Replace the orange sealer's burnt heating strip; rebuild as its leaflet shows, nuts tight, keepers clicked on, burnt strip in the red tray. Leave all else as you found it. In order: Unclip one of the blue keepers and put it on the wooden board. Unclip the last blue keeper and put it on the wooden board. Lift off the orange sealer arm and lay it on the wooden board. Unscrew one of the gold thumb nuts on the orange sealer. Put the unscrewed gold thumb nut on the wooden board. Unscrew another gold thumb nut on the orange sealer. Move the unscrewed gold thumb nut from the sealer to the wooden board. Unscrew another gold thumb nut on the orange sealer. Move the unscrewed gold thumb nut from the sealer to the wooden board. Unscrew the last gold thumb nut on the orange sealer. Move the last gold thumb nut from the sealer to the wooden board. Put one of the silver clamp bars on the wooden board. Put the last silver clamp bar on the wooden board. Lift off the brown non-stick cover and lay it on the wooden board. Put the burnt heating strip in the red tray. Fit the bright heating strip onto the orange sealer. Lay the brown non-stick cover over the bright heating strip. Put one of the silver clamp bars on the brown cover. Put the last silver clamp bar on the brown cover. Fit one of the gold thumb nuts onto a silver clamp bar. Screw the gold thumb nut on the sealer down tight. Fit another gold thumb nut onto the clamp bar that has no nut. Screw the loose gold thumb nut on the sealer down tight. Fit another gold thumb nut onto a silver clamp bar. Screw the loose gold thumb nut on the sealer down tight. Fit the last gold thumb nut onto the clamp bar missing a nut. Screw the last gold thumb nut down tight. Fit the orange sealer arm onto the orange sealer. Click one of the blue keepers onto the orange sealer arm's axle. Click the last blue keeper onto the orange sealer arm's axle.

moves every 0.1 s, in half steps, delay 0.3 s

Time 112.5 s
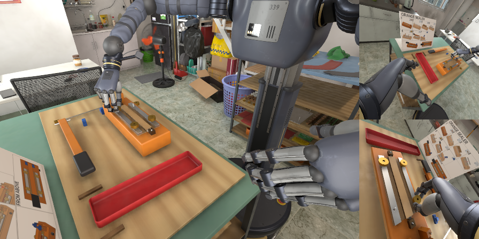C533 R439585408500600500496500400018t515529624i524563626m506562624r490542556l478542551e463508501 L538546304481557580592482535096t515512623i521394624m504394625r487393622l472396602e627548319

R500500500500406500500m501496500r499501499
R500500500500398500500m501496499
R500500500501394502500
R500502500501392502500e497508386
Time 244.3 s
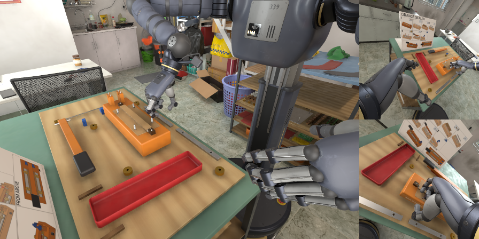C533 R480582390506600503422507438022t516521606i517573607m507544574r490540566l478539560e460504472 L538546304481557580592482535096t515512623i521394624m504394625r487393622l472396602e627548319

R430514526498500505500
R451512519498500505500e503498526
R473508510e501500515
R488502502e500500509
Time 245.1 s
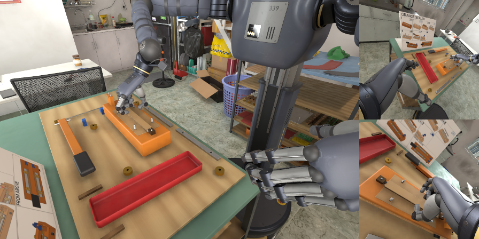C533 R457585398500600500422500437022t516521606i517573607m507544574r490540566l478539560e460506487 L538546304481557580592482535096t515512623i521394624m504394625r487393622l472396602e627549318

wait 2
R502504499
R502510499
R500516500
R500522500
R500526500
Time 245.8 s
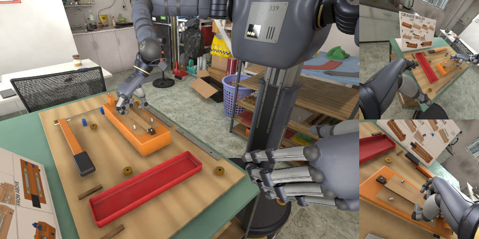C533 R458586398500600500422500437022t516521606i517573607m507544574r490540566l478539560e460506487 L538546304481557580592482535096t515512623i521394624m504394625r487393622l472396602e627549318

R500524500
R500518500
R500510500
hold
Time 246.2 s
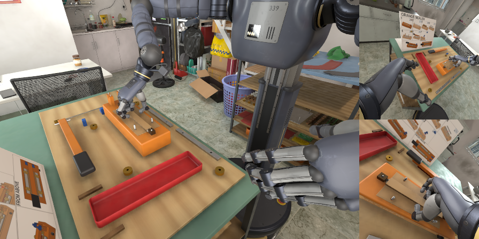C533 R458591398500600500422500437022t516521606i517573607m507544574r490540566l478539560e460509486 L538546304481557580592482535096t515512623i521394624m504394625r487393622l472396602e627549318

Ri500500501
hold
hold
Rt501505500i501495501
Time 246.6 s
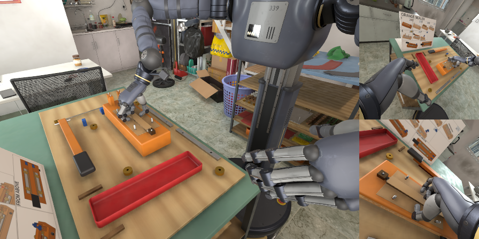C533 R457593398500600500422500437022t516521606i517573607m507544574r490540566l478539560e460510485 L538546304481557580592482535096t515512623i521394624m504394625r487393622l472396602e627549318

hold
Ri501495500
Rt500502500i500495500
Ri500495500
Rt500502500i500495501
Rt500503500i500498501
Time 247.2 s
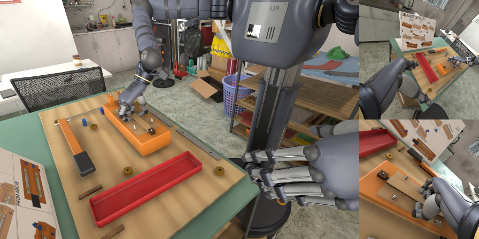C533 R457593398500600500422500437014t517526606i518566607m507544574r490540566l478539560e460510486 L538546304481557580592482535096t515512623i521394624m504394625r487393622l472396602e627549318

Ri500501500
Rt500501499i500498499r500500499
Rt501503498i501495498m500500497r500500497l501500498
Rt501505498i501493498
Ri501494498m500500497r500500497l501500497
R500500500t500505498i501493498m500500497r500500497
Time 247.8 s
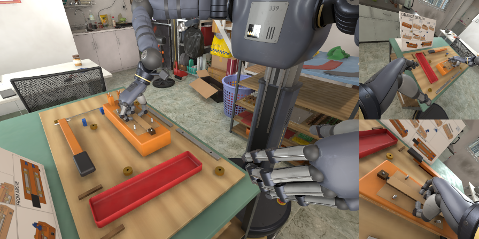C533 R458593398500600500422500437010t517528606i518563607m507544573r490540565l479539559e460510486 L538546304481557580592482535096t515512623i521394624m504394625r487393622l472396602e627549318

R500498500m500500497r500500497l501500497
R500494500m500500497r500500497
R499488498
R500482500m500500497r500501497l500500498
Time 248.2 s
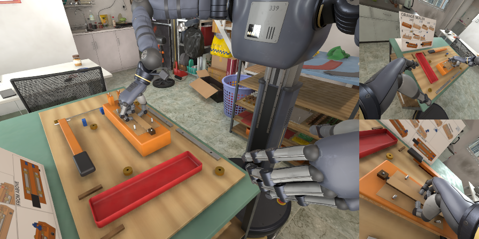C533 R458593398500600500422500437009t517529607i518563608m507544569r490540561l479539556e460510486 L538546304481557580592482535096t515512623i521394624m504394625r487393622l472396602e627549318

R500480500
R500478500m500500497r500501498l500501498e499486503
R500476500e501480502
R500478500i501493496m500501498r500501498l500501499
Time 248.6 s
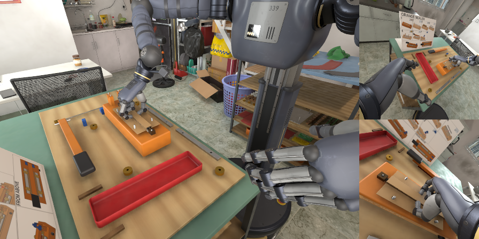C533 R458589398500600500422500437009t518529607i518563608m507544566r490541558l479539553e460508486 L538546304481557580592482535096t515512623i521394624m504394625r487393622l472396602e627549318

R500484500
R500490500
Rr499501499l500501499
hold
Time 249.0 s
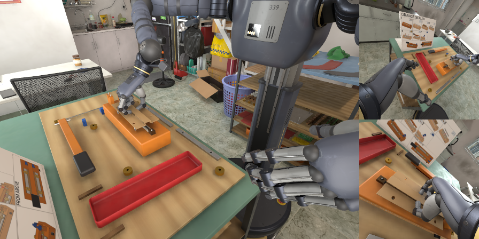C533 R458585398500600500422500437009t518529607i518563608m507545563r490542556l479541552e460505487 L538546304481557580592482535096t515512623i521394624m504394625r487393622l472396602e627548318

hold
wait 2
R495498496
R490498490
R477496474
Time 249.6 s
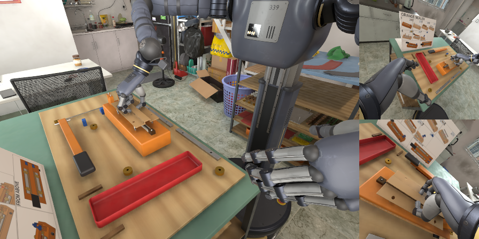C533 R457584398500600500422500437010t518529607i518563608m507545563r490542556l478542551e460505487 L538546304481557580592482535096t515512623i521394624m504394625r487393622l472396602e627548318

R460496456
R447498440
R441500432e499498435
R441514432500498500500e501502431
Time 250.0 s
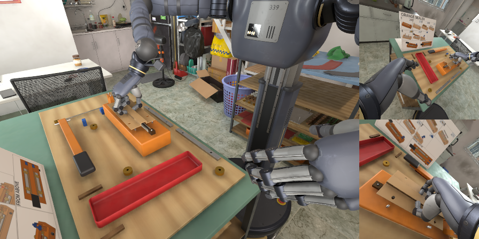C533 R452584392500600500422500437010t518529607i518563608m507545563r490542556l478542551e460505482 L538546304481557580592482535096t515512623i521394624m504394625r487393622l472396602e627548318

R445532436
R461560457
R476578477
R488576491
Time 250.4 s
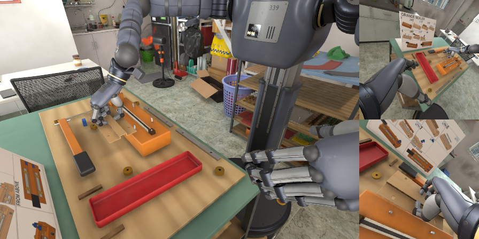C533 R439588377501600501423501436010t518529607i518563608m507545563r490542556l478542551e460507467 L538546304481557580592482535096t515512623i521394624m504394625r487393622l472396602e627549318

R494560494e507532480
R498542496
R500528500499500503500
R501518502
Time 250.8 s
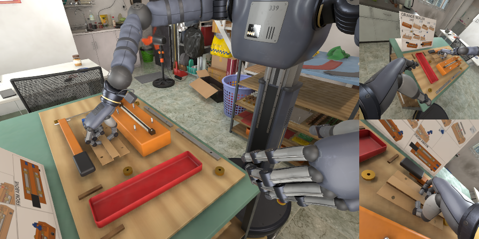C533 R436603374501600501423501436010t518529607i518563608m507545563r490542556l478542551e462516460 L538546304481557580592482535096t515512623i521394624m504394625r487393622l472396602e627548318

R501510502
R500504500
hold
hold
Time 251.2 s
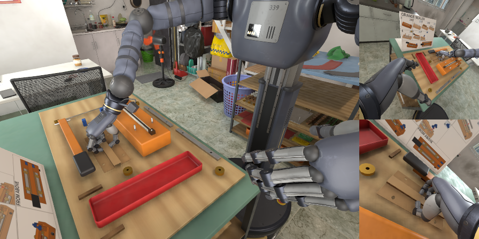C533 R435608374500600500423500436010t518529607i518563608m507545563r490542556l478542551e462519459 L538546304481557580592482535096t515512623i521394624m504394625r487393622l472396602e627548318

Rt499503498i501494497
Rt500501499i501498499
Rt500499500i500501500
Rt500497500i500502500
Rt499496501i499503500
Rt499495501i499504500
Rt499496500i499506500m500499505r500500503l500499504
Rm500499506r500499503l500499503
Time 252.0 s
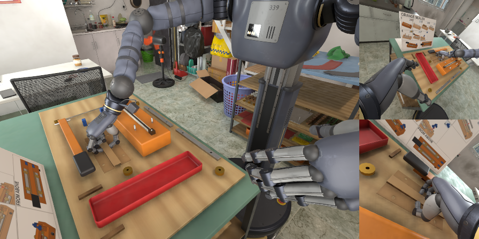C533 R436608373500600500423500436012t518527607i518565608m507545563r490542556l478542551e462519459 L538546304481557580592482535096t515512623i521394624m504394625r487393622l472396602e627548318

Rt500498499m500500506r500498507l501498505
Rm500500506r500499504l500500503
Rt500501500m500499505l500501503
R500492500r500500502l500500502
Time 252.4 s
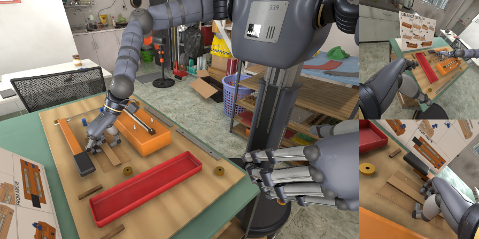C533 R435608373500600500423500436019t517523607i517570607m507544568r490542559l478540554e462519459 L538546304481557580592482535096t515512623i521394624m504394625r487393622l472396602e627548318

R500482500
R503460501r500500502
R510438501i500499500r500500502l501500501e492462515
R522418502l501500501e492448515
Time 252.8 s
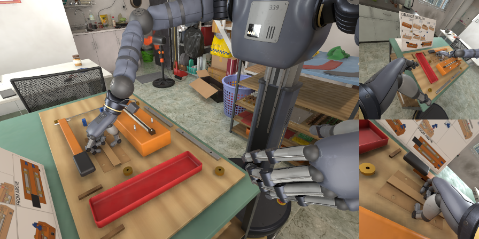C533 R436606373500600500423500436018t517523607i517571607m507543574r490541563l478540558e462518460 L538546304481557580592482535096t515512623i521394624m504394625r487393622l472396602e627548318

R538412502e494444522
R567434502r500500501l500499501e497464515
R592466507m500500501e499478507
R606488506500502500500
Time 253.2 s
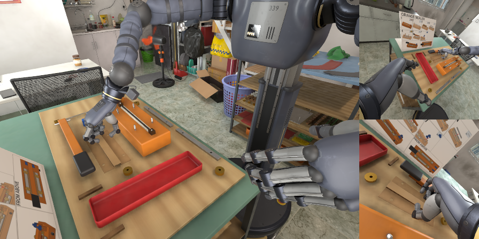C533 R439592374499600500423499436018t517524607i517570607m507543574r490541565l479540559e461508464 L538546304481557580592482535096t515512623i521394624m504394625r487393622l472396602e627548318

R608498506
R598506504
R582508504e504508473
R554506503501500497500e504502478
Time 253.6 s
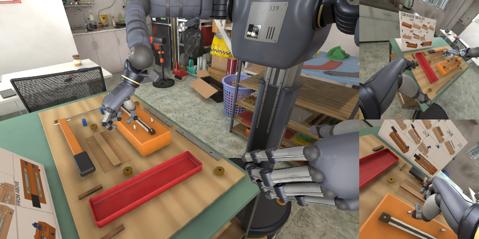C533 R459585375499600499422499437017t517524607i517570607m507543574r490541566l478539560e461506463 L538546304481557580592482535096t515512623i521394624m504394625r487393622l472396602e627549318

R528504501
R510502501
hold
R500500500
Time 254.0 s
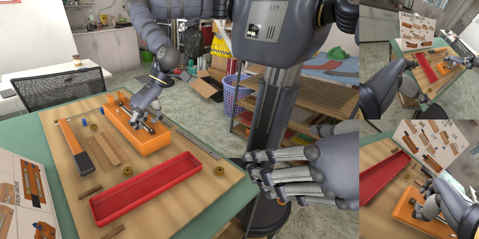C533 R475586376500600500422499437017t517524607i517570607m507543574r490541566l478539560e461507459 L538546304481557580592482535096t515512623i521394624m504394625r487393622l472396602e627548318

hold
R500500500
hold
hold
R500504500500496500500t500502500i500499500
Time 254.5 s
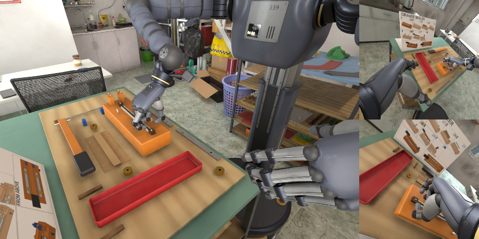C533 R475586376500600500422500437017t517524607i517570607m507543574r490541566l478539560e461508459 L538546304481557580592482535096t515512623i521394624m504394625r487393622l472396602e627548318

R500512500500490500500t500504499i500496499m500500498r500500498l501501498
R500522500500490500500t500501500i500499500m499500500r500499500l501500500
R501526502500492500500t500503499i500497499m500500499r500500499l501500499
R501522502t500499501i500501501m500500501r500500501l500500501
R498516501t500499500
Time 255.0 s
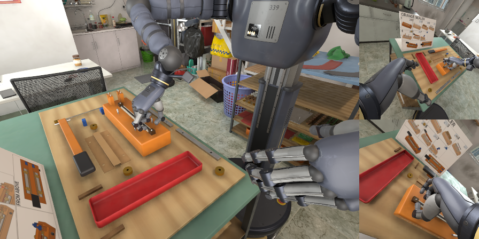C533 R475588376500600500425500434014t517526606i517568607m507543574r490540565l479539559e461509460 L538546304481557580592482535096t515512623i521394624m504394625r487393622l472396602e627548318

R500508500
hold
hold
Rt501504500i500496500
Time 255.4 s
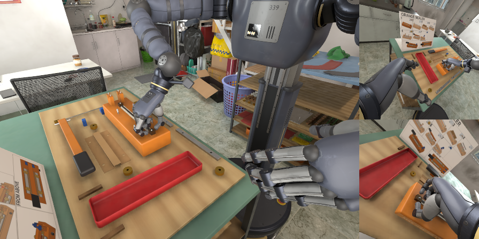C533 R475592376500600500427500432014t517526606i517568608m506543574r490540566l479539559e461511460 L538546304481557580592482535096t515512623i521394624m504394625r487393622l472396602e627548318

Ri501495500
Rt501504500i501495500
Ri500495500
Rt500502500i500495500
Rt500502500i501495500
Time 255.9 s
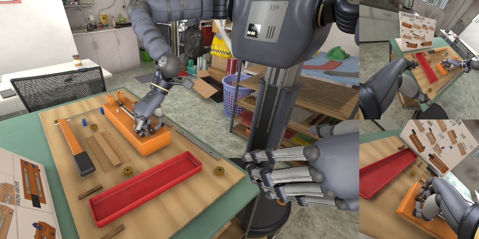C533 R475592376500600500427500432009t517529606i518564608m506543574r490540566l479539560e461511460 L538546304481557580592482535096t515512623i521394624m504394625r487393622l472396602e627548318

Rt500503500i501495500
Rt500503498i501495497m500500499
Rt501514493i502486491m500500497r500500497l500500498
Rt503523486i505479484l501500497
